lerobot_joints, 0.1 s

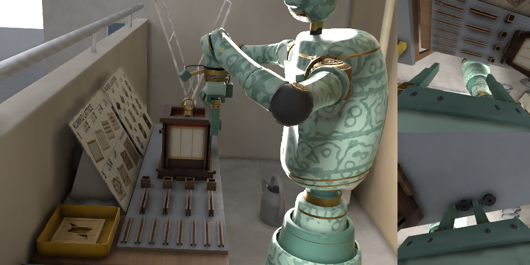R joints 90 51 -111 117 -133 80 46, 405 -231 790, 0 0 -100, 3 -100 0, 38. L joints 94 67 -66 125 151 -136 -67, 392 298 1044, 0 0 -100, 5 -100 0, 110. Torso joints 285. Base. Camera 397 1537 1415, 3 -95 -31, -100 -4 4
{"right_j1.pos": 89.6, "right_j2.pos": 51.4, "right_j3.pos": -111.2, "right_j4.pos": 116.8, "right_j5.pos": -133.0, "right_j6.pos": 79.9, "right_j7.pos": 46.1, "right_grip.pos": 34, "left_j1.pos": 94.2, "left_j2.pos": 67.0, "left_j3.pos": -65.6, "left_j4.pos": 125.1, "left_j5.pos": 151.1, "left_j6.pos": -136.2, "left_j7.pos": -66.8, "left_grip.pos": 100, "t1.pos": 284.7, "forward.pos": 0.0, "left.pos": 0.0, "turn_left.pos": 0.0}

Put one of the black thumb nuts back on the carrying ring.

{"right_j1.pos": 89.4, "right_j2.pos": 51.9, "right_j3.pos": -111.2, "right_j4.pos": 117.2, "right_j5.pos": -133.4, "right_j6.pos": 79.5, "right_j7.pos": 46.4, "right_grip.pos": 18, "left_j1.pos": 94.2, "left_j2.pos": 67.0, "left_j3.pos": -65.6, "left_j4.pos": 125.2, "left_j5.pos": 151.1, "left_j6.pos": -136.2, "left_j7.pos": -66.8, "left_grip.pos": 100, "t1.pos": 284.7, "forward.pos": 0.0, "left.pos": 0.0, "turn_left.pos": 0.0}
